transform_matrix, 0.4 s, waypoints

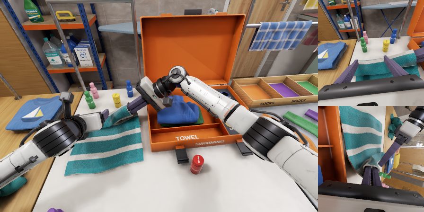R 578 95 856, -2 81 -59, 12 58 80, 3. L 569 215 864, 83 8 -56, 13 -99 5, 99. Base. Head -5 42. Camera 153 -7 1268, 74 -7 -67, -9 -100 0
right matrix: -0.993 0.117 -0.016 0.578 0.055 0.583 0.811 0.095 0.105 0.804 -0.585 0.856; gripper: 0.003
left matrix: 0.549 0.126 0.826 0.569 0.109 -0.991 0.078 0.215 0.828 0.047 -0.558 0.864; gripper: 0.099
base: 0.000 0.000 0.000
head: -0.088 0.734

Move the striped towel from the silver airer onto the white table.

right matrix: -0.993 0.114 -0.018 0.577 0.052 0.582 0.812 0.095 0.103 0.805 -0.584 0.857; gripper: 0.001
left matrix: 0.494 0.090 0.865 0.573 0.044 -0.996 0.078 0.208 0.869 0.000 -0.496 0.848
base: 0.000 0.000 0.001
